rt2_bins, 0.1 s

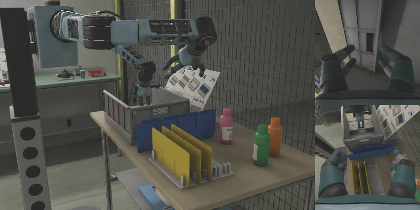R 423 -422 341, 13 75 -64, 98 -17 0, 112, tips 19 -66 131, 19 66 131, -19 66 131, -19 -66 131. L 438 35 99, 0 43 -90, -1 -90 -43, 55, tips 19 35 131, 19 -36 131, -19 -36 131, -19 35 131. Base. Camera -138 -1371 525, 42 87 -27, 90 -44 -2

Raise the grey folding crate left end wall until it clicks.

0 128 128 128 128 128 128 0 128 128 128 128 128 128 128 128 128 128 128 128 128 128 128 128 128 128 130 128 128 128 128 128 128 128 128 128 128 128 128 128 128 128
